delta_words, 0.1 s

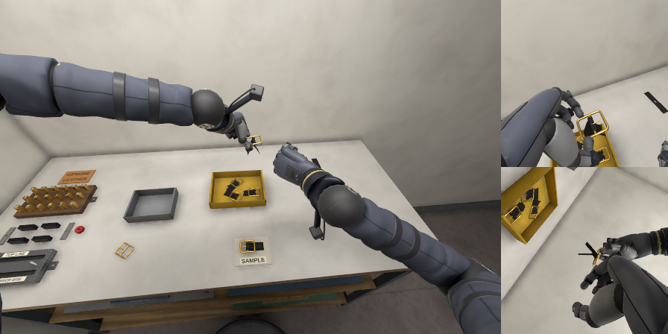R 118 363 390, 32 28 90, -94 5 32, 12, tips 15 27 124, 16 66 125, 6 44 74, -10 40 66, -22 39 60. L -2 366 456, 43 90 4, 12 -2 -99, 21, tips 17 -21 107, 17 -70 108, 6 -45 63, -10 -43 57, -22 -42 51. Base. Head 0 46. Camera 620, 0 72 69, 100 0 0

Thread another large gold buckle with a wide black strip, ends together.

R right 19 down 9 away 2 tipnear 13 cw 6 tipleft 6 open 1t500500499i499501500m499500500r500500500l500500499 L left 16 down 53 ccw 12 tipleft 2 close 15t500493497i501509497m500500500r500500500l500500500 B500500500
